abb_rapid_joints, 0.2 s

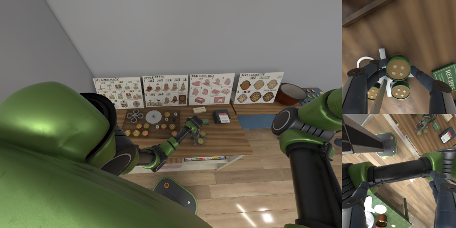R joints -4 76 129 -3 115 2, 274 -203 1500, 0 0 -100, 100 0 0, 126, tips 0 -75 146, 12 74 147, -12 74 147. L joints -13 11 81 -12 -53 -160, 591 123 835, 0 0 -100, 100 5 0, 43, tips 0 30 145, 12 -30 147, -12 -31 146. Torso joints 709. Base. Head 33 54. Camera 96 40 1706, 49 32 -81, 54 -84 0
T_ROB_R: MoveAbsJ [-3.9,76.2,129.2,-2.8,114.7,1.9], vmax, fine, tool0;
T_ROB_R: g_MoveTo 126.1;
T_ROB_R: Set_thumb [0.0,-74.8,145.6];
T_ROB_R: Set_index [11.5,73.6,146.7];
T_ROB_R: Set_middle [-11.5,73.6,146.7];
T_ROB_L: MoveAbsJ [-12.9,10.7,80.7,-12.5,-53.1,-160.0], vmax, fine, tool0;
T_ROB_L: g_MoveTo 43.2;
T_ROB_L: Set_thumb [0.0,30.1,145.1];
T_ROB_L: Set_index [11.5,-29.9,146.5];
T_ROB_L: Set_middle [-11.5,-30.6,146.5];
Set_torso [709.4];
Set_base [0.0,0.0,0.0];
Set_head [33.0,54.0];

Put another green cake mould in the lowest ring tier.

T_ROB_L: MoveAbsJ [-13.0,10.8,79.2,-12.8,-51.7,-159.6], vmax, fine, tool0;
T_ROB_L: g_MoveTo 29.2;
T_ROB_L: Set_thumb [0.0,27.1,145.1];
T_ROB_L: Set_index [11.5,-26.9,146.5];
T_ROB_L: Set_middle [-11.5,-27.6,146.4];
